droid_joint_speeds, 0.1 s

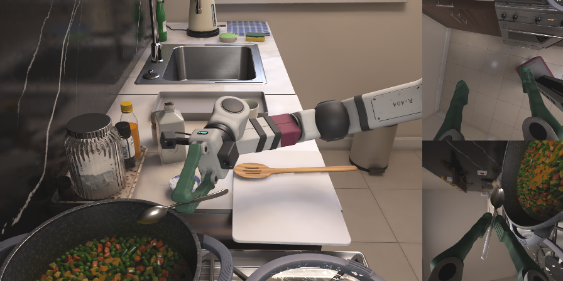R joints 22 59 58 -53 48 25, 586 -447 184, 88 43 -18, -24 10 -97, 5. L joints 42 120 121 -57 89 20, 291 286 330, 41 0 -91, -29 -95 -13, 100. Torso joints 765. Camera 857 -92 542, -58 -64 -50, -73 68 -1

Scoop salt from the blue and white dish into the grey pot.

[0.00, 0.00, 0.00, 0.00, 0.00, 0.00, 1.00, 0.00, 0.00, 0.00, 0.00, 0.00, 0.00, 0.00, 0.000]
